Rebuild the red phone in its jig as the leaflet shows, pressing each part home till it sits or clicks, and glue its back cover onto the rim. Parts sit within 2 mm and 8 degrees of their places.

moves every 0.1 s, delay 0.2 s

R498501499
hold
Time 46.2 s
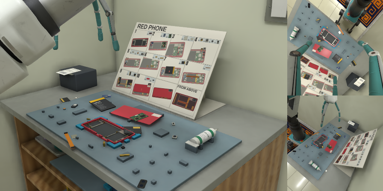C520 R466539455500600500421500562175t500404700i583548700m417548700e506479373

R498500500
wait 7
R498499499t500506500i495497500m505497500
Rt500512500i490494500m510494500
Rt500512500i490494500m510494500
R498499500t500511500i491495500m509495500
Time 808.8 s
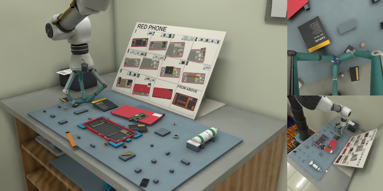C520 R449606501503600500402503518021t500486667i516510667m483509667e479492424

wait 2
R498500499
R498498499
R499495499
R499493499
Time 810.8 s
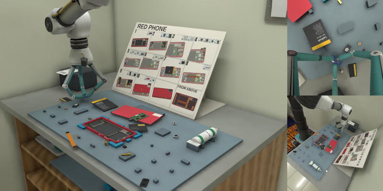C520 R449601500503600500402503518020t500488667i515509667m483509668e481490423

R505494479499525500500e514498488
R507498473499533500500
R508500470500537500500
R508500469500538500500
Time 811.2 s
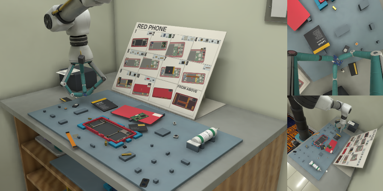C520 R450598497503600499405503531020t500488667i515509667m483509668e484488421

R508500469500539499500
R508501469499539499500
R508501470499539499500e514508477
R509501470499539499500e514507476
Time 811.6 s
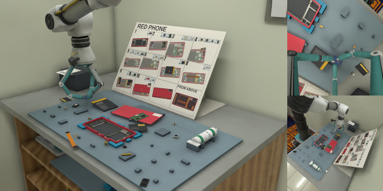C520 R453598487503600498427503568020t500488667i515509667m483509668e491490413

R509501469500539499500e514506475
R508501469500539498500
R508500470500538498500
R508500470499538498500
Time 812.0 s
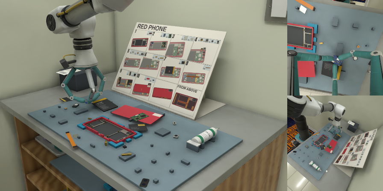C520 R457598477503600496464505593020t500488667i515509667m483509668e497493405

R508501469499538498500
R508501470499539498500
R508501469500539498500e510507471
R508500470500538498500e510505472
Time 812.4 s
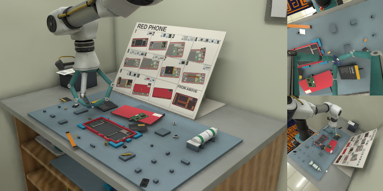C520 R460598467503600495507505600020t500488667i515509667m483509668e501496395

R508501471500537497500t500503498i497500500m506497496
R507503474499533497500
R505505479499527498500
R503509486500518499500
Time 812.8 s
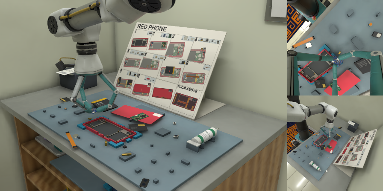C520 R463598457502600494549504587020t500488667i515509667m483509667e504498385

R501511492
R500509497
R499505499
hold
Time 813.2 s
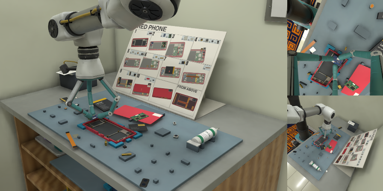C520 R465600452502600493570504572020t500488666i516509668m484509667e505501379

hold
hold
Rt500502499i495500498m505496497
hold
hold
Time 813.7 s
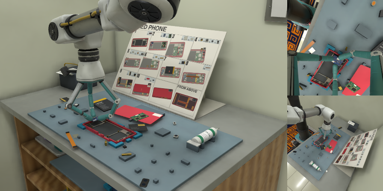C520 R465601451502600493570504571020t500488666i516509668m484509667e504501379

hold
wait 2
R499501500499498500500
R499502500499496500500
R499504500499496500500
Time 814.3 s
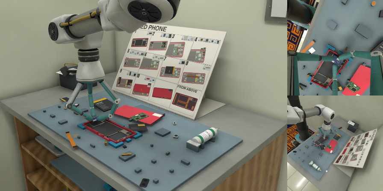C520 R465601451502600493570504571020t500488666i515510667m483509667e504501379

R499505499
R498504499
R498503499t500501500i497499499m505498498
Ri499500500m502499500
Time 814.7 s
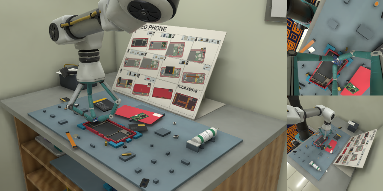C520 R465602451502600492567504574020t500488666i515510667m483509667e504501380

Rt500499500i500501500m499500500
Rt500498500i501501500m499501500
Rt500497500i502501500m498501500
Ri502501500m498501500
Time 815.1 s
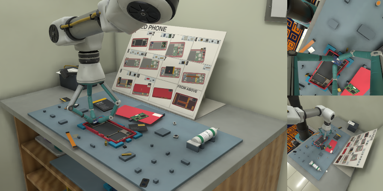C520 R465603451502600492567504574021t500488667i516510667m483509668e504502380

hold
Rm501500500
Rm502499500
hold
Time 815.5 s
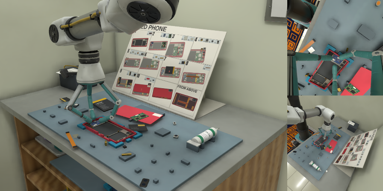C520 R465603451502600492567504574026t500485667i517511667m481510668e504502380

hold
R499499500
R499497500
R499493500t500498500
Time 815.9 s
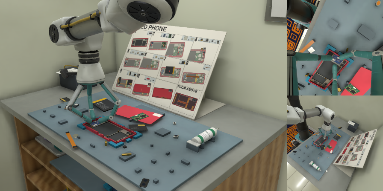C520 R465603451502600492567504574025t500485667i518511667m482509668e504502380

R498491499t500497500i499499500
R498492499t500497501
Rm501501500
hold
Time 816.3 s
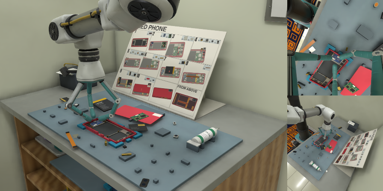C520 R465601451502600492567504574026t500483667i518511667m483509668e504501380

Rt500499500
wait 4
R499501501
hold
hold
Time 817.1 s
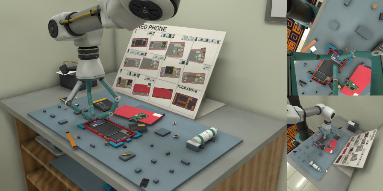C520 R465600451502600492567504574026t500480667i517510667m483510668e505500380

hold
hold
R499501500501495500500
R499501501502490501500
R499501502504480503500e505492497
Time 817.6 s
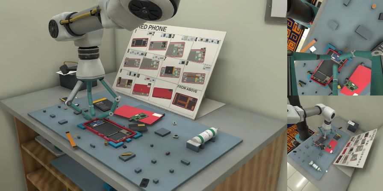C520 R465600452502600492567504574026t500480667i517510667m483510668e505500380

R499502503506473504500
R499502503507467505500
R498503504508464505500
R498503504509463504500
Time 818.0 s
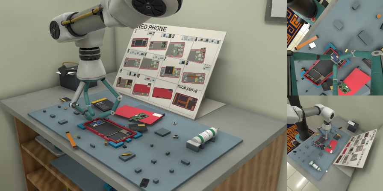C520 R465600453501600497548502587026t500480667i517510667m483510668e506499379

R499502504510463503500e507489491
R499502504510463502500
R499502504510464501500
R498503504510464500500
